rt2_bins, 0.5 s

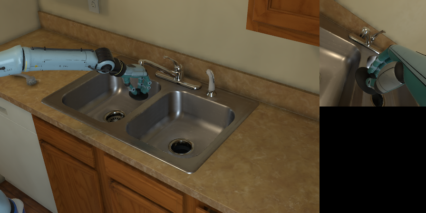R 888 287 1015, 13 10 -99, 82 54 17, 11, tips 18 43 147, 25 72 149, 5 71 149, -15 67 145, -33 69 130. Camera 821 -1156 1907, 9 82 -56, 99 -14 -4

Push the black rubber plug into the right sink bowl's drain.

0 200 70 120 128 127 127 255 128 128 128 128 128 128 128 128 128 128 128 128 128 128 128
